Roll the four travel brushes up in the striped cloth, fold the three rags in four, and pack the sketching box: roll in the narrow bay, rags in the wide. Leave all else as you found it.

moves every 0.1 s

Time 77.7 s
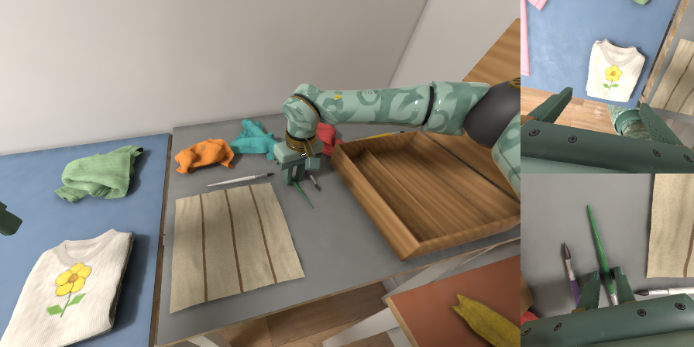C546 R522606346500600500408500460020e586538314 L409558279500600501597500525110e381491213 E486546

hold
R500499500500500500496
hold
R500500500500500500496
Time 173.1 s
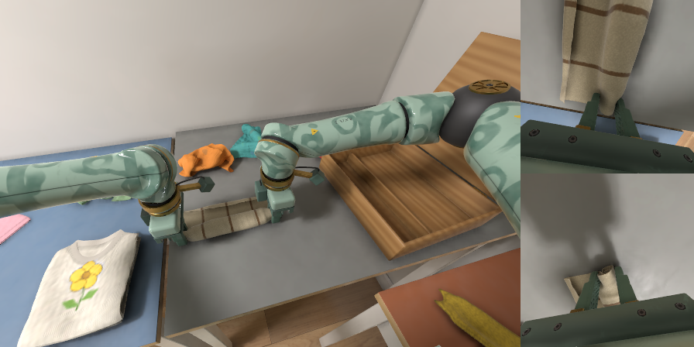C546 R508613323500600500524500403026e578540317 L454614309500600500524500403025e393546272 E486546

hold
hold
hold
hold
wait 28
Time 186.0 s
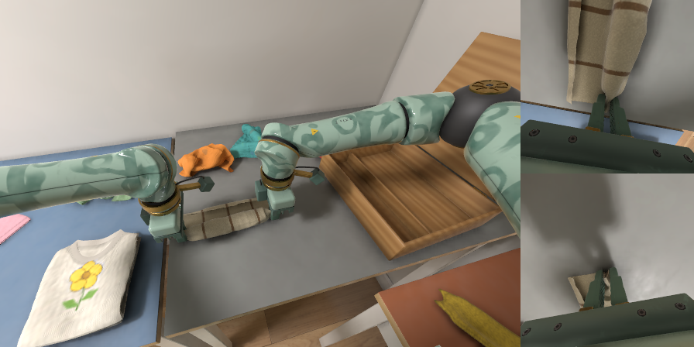C546 R508614323500600500524500403010e578540317 L454613309500600500524500403010e393546272 E486546

hold
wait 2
R500499499500500500495 L500500500500500500495
R500499499500500500495 L500500500500500500495
hold
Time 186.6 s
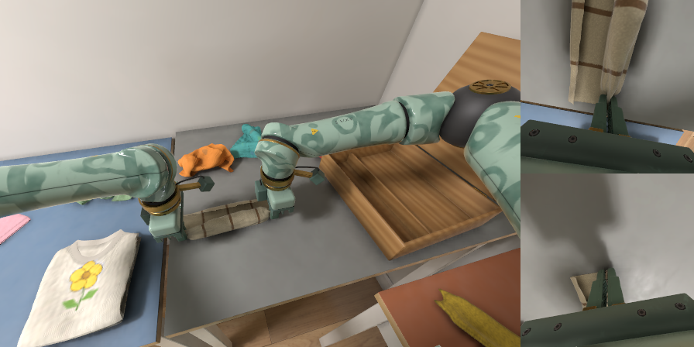C546 R508613323500600500524500403004e578540317 L454614309500600500524500403004e393546272 E486546

R500500500
hold
L500499499500500500490
hold
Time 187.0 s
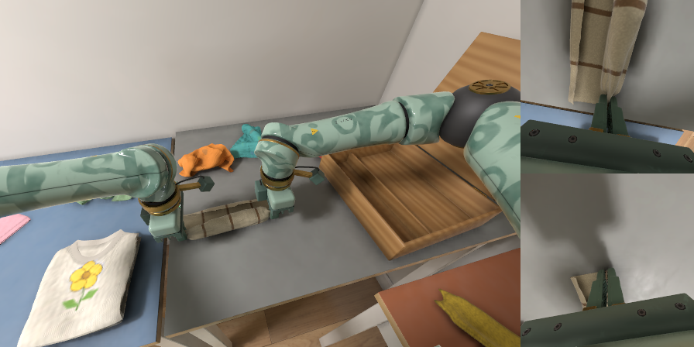C546 R508613323500600500524500403004e578540317 L454613309500600500524500403004e393546272 E486546

hold
hold
hold
hold
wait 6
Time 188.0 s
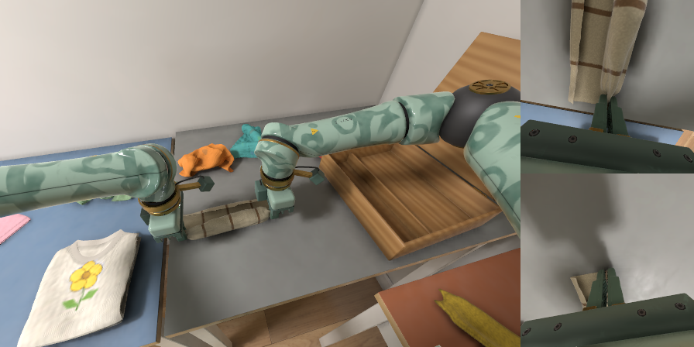C546 R508613323500600500524500403004e578540317 L454613309500600500524500403004e393546272 E486546

hold
hold
hold
hold
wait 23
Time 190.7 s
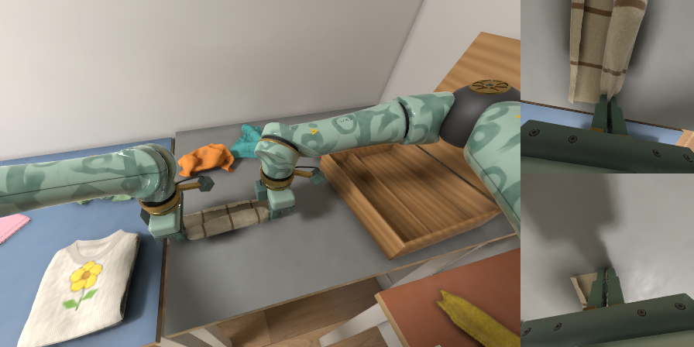C546 R508613323500600500524500403004e578540317 L454613309500600500524500403004e393546272 E486546

hold
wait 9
R500497499 L500497499
R500494498 L501494499
R500492498 L501492499
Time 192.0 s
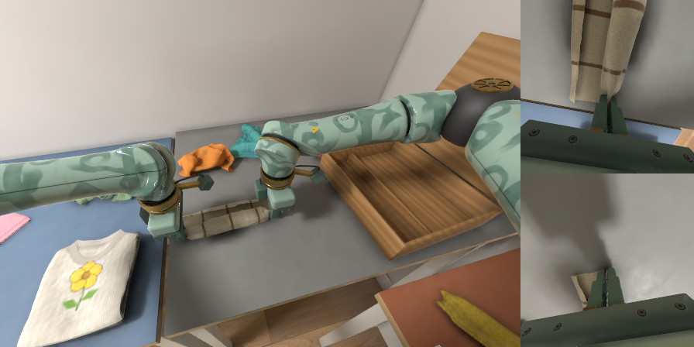C546 R508612323500600500524500403004e578539317 L454612309500600500524500403004e393545272 E486546

R501490498 L501491498
R501486496499500500500 L501486495498500500500
R502481493497500499500 L502481493497500499500
R502478491496500499500 L502477492497500499500
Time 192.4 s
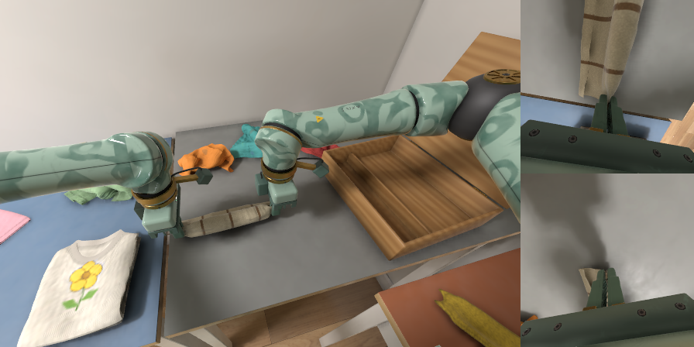C546 R509606321501600498524497403004e579536316 L455606307501600498524498403004e393541272 E486546

R502479492497500499500 L502479492497500499500
R501487495 L501487494
R500495498499500500500 L501495497498500500500
hold
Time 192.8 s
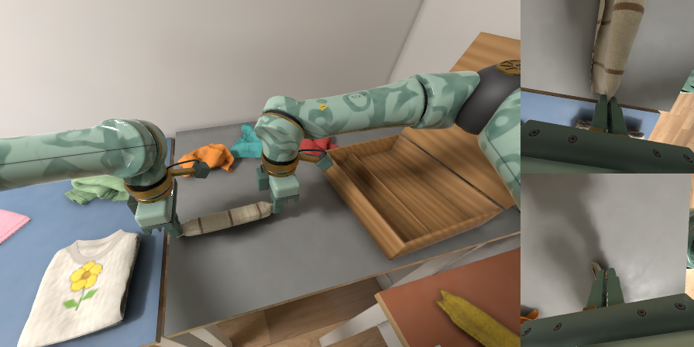C546 R509601319501600495524495403004e580534316 L455601305501600495524495403004e392537272 E486546

hold
hold
hold
R503495490498500499500e501494499 L502495490499500499500
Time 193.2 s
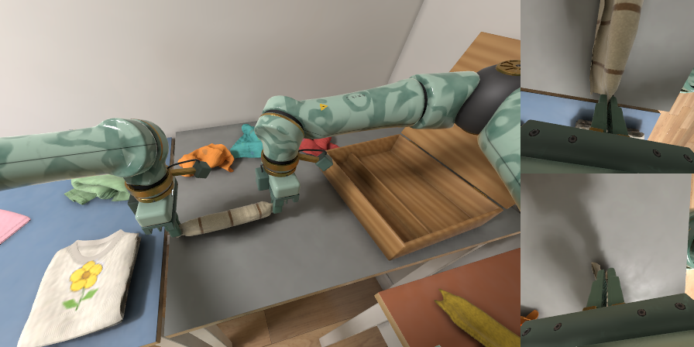C546 R509601319501600495524495403004e580534316 L455601305501600494524494403004e393537272 E486546

R505491481496500499500 L505491481497500499500
R506489476496500499500 L506490476495500499500
R506492476496500499500 L506493476495500499500
R506496477495500499500 L506496477495500499500
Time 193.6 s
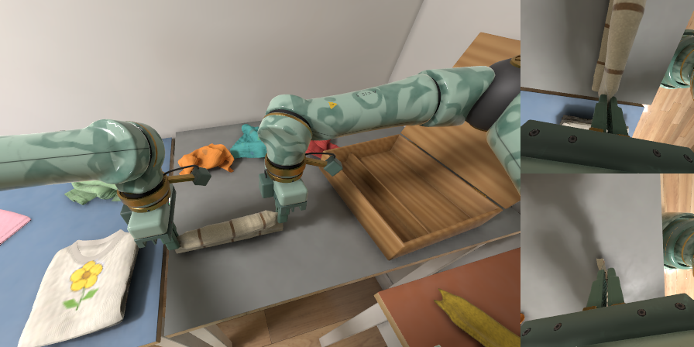C546 R512598310503599489524489403004e581532315 L457598295503599489523489403004e391534271 E486546

R506498476495500499500 L506497477495500499500
R506498476496500499500 L506498477495500499500
R506498477496500499500 L506498478496500499500
R505499479496500499500 L505498478496500498500
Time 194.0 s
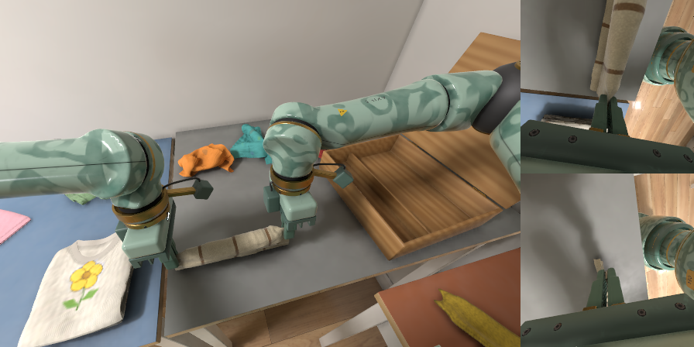C546 R514598300504598483523482404004e583533315 L460598286504598483523482404004e391533270 E486546

R505499481496500499500 L505499480496500498500
R504500482496500499500 L505500482496500499500
R504501484497500499500 L504501484497500500500
R504502486497500499500 L504501486498500500500
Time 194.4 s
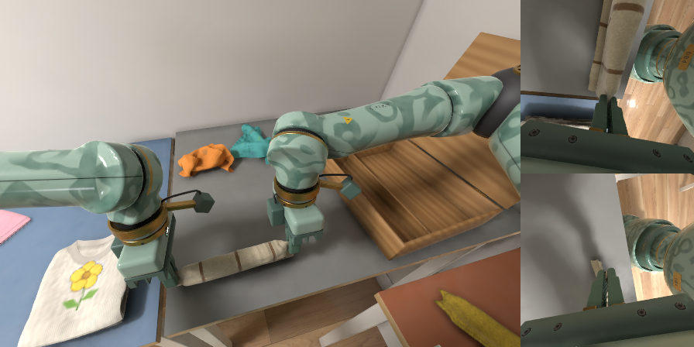C546 R516598293506598479523478405004e584534315 L462598279505598478523478405004e390533270 E486546

R503501488 L503502488498500499500
R502501492498500500500 L502502492498500499500
hold
hold
